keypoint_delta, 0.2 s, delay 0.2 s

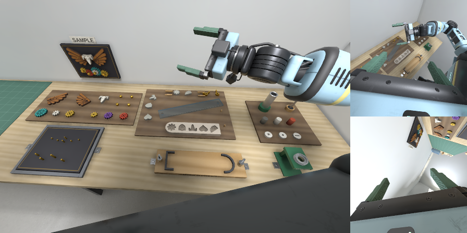R 43 196 413, -85 6 52, -40 57 -72, 110. L -117 6 206, 65 64 41, 53 0 -85, 110. Base. Head -11 51. Camera 534, 0 78 63, 100 0 0

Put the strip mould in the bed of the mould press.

R448570522535640514557598478 L500500500 B500500500
